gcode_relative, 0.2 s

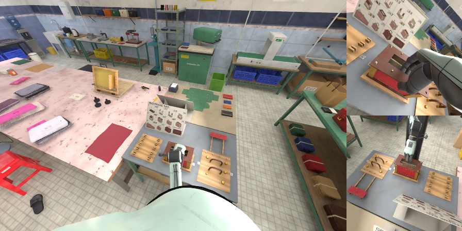R 487 162 149, -3 0 -100, 100 6 -3, 31, tips 19 31 148, 31 81 150, 8 81 149, -13 52 67. Base. Head 23 46. Camera 104 32 1011, 64 27 -72, 39 -92 0

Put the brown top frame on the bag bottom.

G91 G1 X-0.1 Y0.1 Z7.3 A0.0 B0.0 C0.0 S16.1
